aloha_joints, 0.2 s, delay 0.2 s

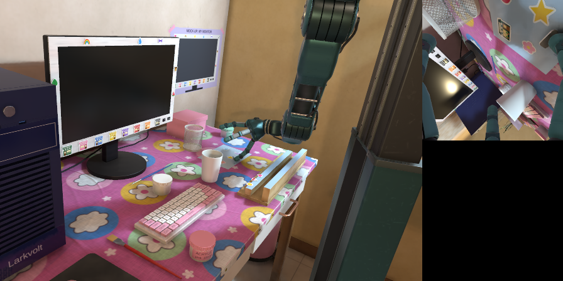R joints 91 23 54 86 -72 127, 297 -407 84, 82 24 -52, -49 76 -42, 148, tips 0 -84 152, 73 42 152, -73 42 153. Torso joints 688. Base. Camera 188 798 548, 14 -92 -36, -98 -19 11
[1.587, 0.394, 0.939, 1.510, -1.255, 2.209, 1.00, 0.000, -0.084, 0.152, 0.073, 0.042, 0.152, -0.073, 0.042, 0.153, 0.688, 0.000, 0.000, 0.000]

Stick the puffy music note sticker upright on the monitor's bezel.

[1.620, 0.363, 0.909, 1.631, -1.225, 2.161, 1.00, 0.000, -0.084, 0.152, 0.073, 0.043, 0.153, -0.073, 0.042, 0.153, 0.688, 0.000, 0.000, 0.000]
